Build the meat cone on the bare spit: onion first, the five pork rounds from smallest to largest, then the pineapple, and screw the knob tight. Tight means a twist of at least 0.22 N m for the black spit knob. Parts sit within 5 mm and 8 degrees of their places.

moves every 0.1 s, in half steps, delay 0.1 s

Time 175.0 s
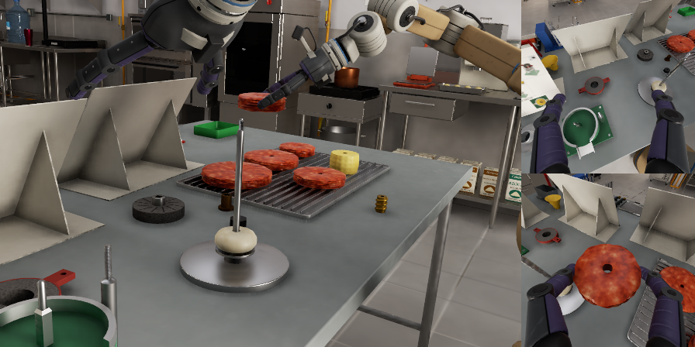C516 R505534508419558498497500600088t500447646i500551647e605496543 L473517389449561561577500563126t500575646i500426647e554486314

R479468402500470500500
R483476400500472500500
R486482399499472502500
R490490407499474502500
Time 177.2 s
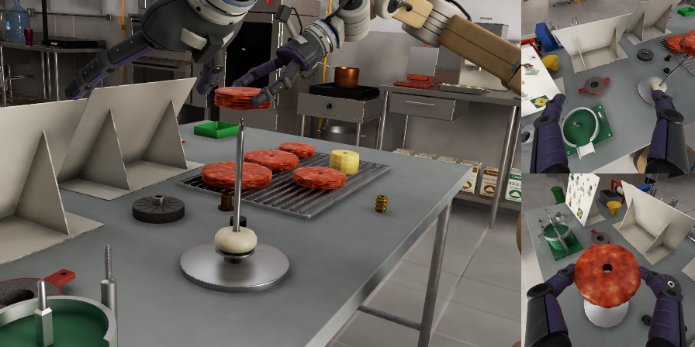C516 R497528468426558466459500591088t500447646i500551647e590492528 L473517389449561561577500563126t500575646i500426647e554486314

R502520504
R503522502
R504524501
R503524500
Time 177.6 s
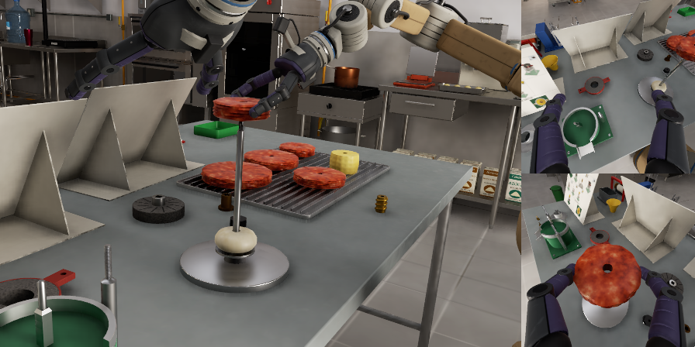C516 R497533468426558466459500591088t500447646i500551647e590494529 L473517389449561561577500563126t500575646i500426647e554486314

R503526500
R503532500e495518504
R504540501e495520504
R504554501e492528504
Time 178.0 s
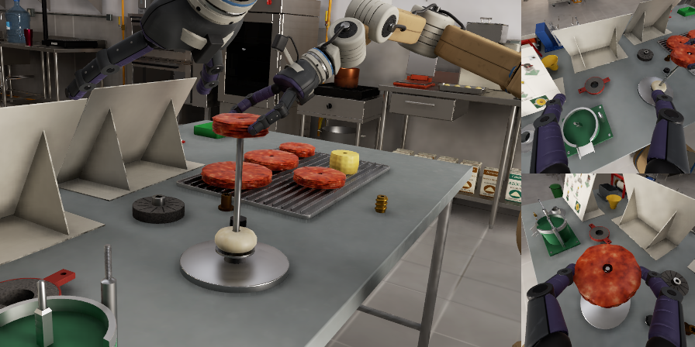C516 R497540468426558466459500591088t500447646i500551647e589498530 L473517389449561561577500563126t500575646i500426647e554486314

R502566501
R502570501
R504574501
R504574501
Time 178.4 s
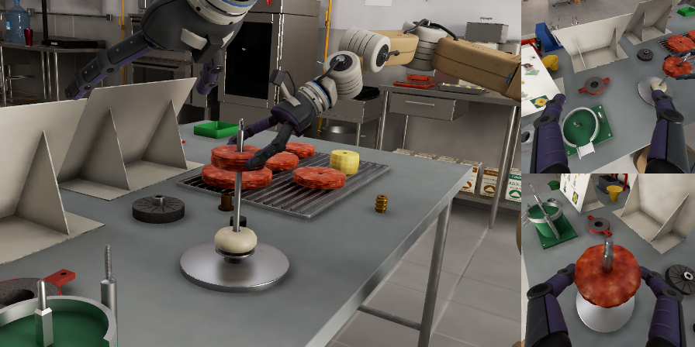C516 R497556468426558466459500591088t500447646i500551647e587505532 L473517389449561561577500563126t500575646i500426647e554486314

R503572500
R503572500
R504572501
R504564501
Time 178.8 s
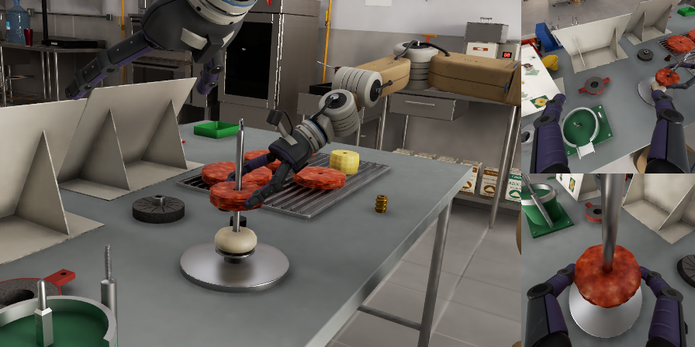C516 R497573468426558466459500591088t500447646i500551647e586516532 L473517389449561561577500563126t500575646i500426647e554486314

R504552501
R503532500
R503516500
hold
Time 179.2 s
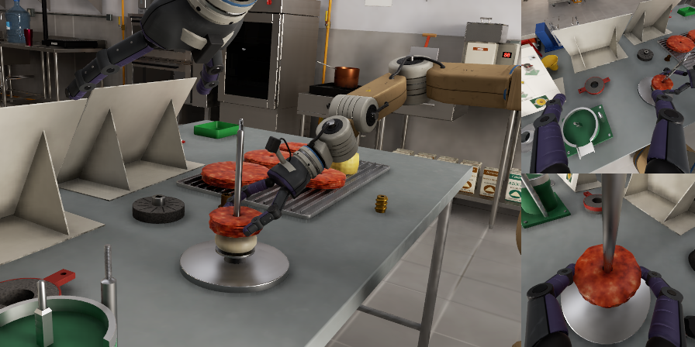C516 R497583468426558466459500591088t500447646i500551647e585523532 L473517389449561561577500563126t500575646i500426647e554486314

R504498501
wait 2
Rt500527498i500455491
Rt500518499i500471497
Rt500497501i500497502
Rt500468492i500532495
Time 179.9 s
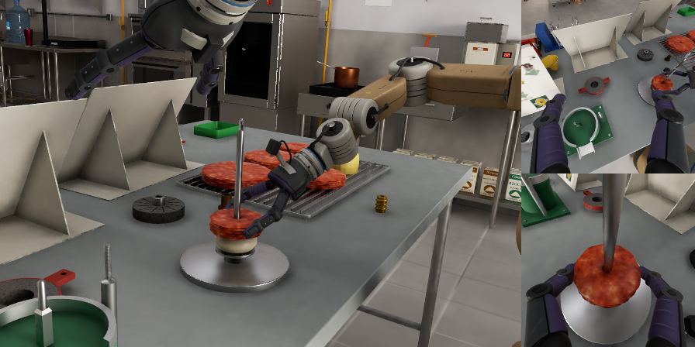C516 R497584468426558466459500591089t500445646i500551647e585524532 L473517389449561561577500563126t500575646i500426647e554486314

Rt500461486i500545487
Rt500464482i500542483
Rt500481487i500525484
hold
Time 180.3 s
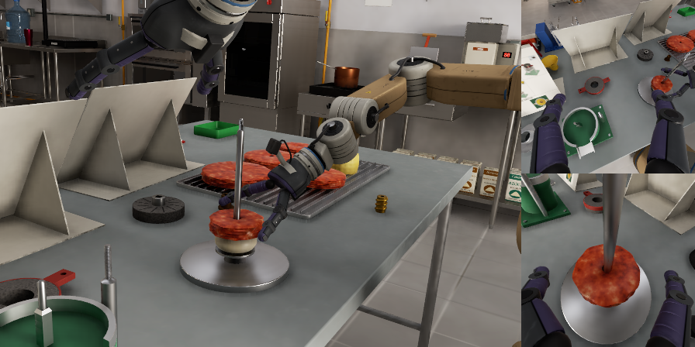C516 R497584468426558466459500591126t500407634i500594635e585524532 L473517389449561561577500563126t500575646i500426647e554486314

Rt500494494
hold
Rt500499499
R510488503
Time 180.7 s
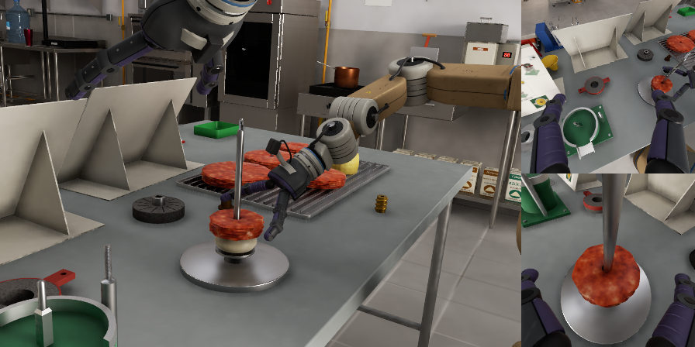C516 R497584468426558466459500591126t500399627i500601630e585524532 L473517389449561561577500563126t500575646i500426647e554486314

R523478510
R541460518
R554446528
R550444540500504500500
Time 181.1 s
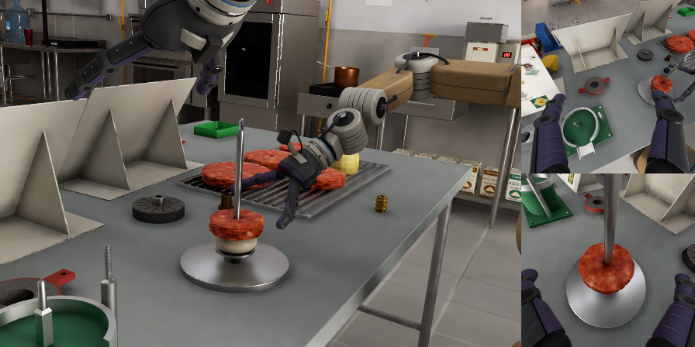C516 R503578471425558467459500591126t500398626i500601630e589521536 L473517389449561561577500563126t500575646i500426647e554486314

R537448550500508500500
R514462568500514500500e536472525
R492478584500520500500e528486519
R483488595500526500500e524494515
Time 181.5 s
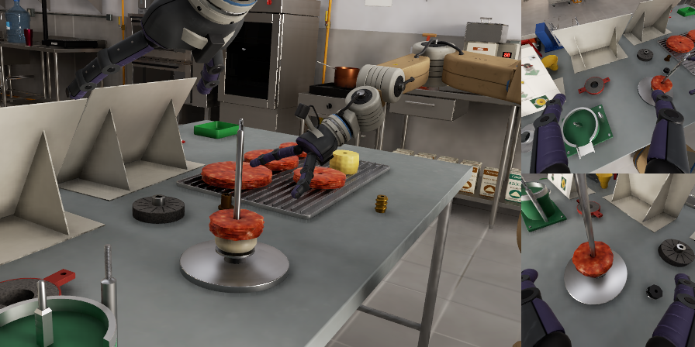C516 R508569484423557473466500594126t500398626i500601630e599515543 L473517389449561561577500563126t500575646i500426647e554486314

R483494600500528500500e520500513
R485494599500526500500
R489496597500526500500
R493496592500526500500
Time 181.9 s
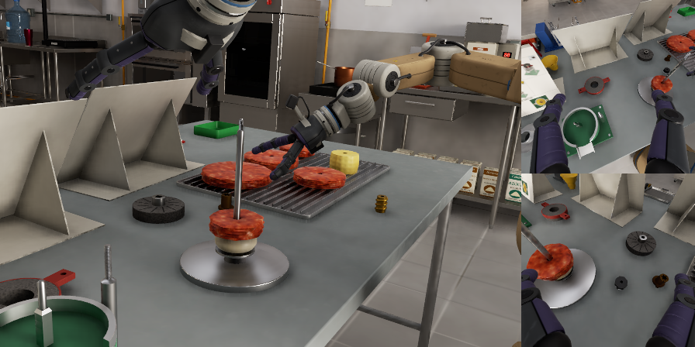C516 R504568507419557488486500599126t500398626i500601630e605514547 L473517389449561561577500563126t500575646i500426647e554486314

R496498585501522498500
R499498562503516500500
R500496537502512501500
R502498517
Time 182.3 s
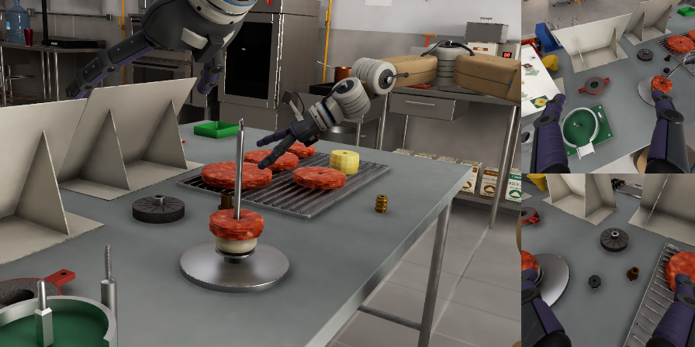C516 R503568523418558500500500600126t500398626i500601630e609515549 L473517389449561561577500563126t500575646i500426647e554486314

R502498504
hold
R501496498
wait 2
R502496497
R501494496
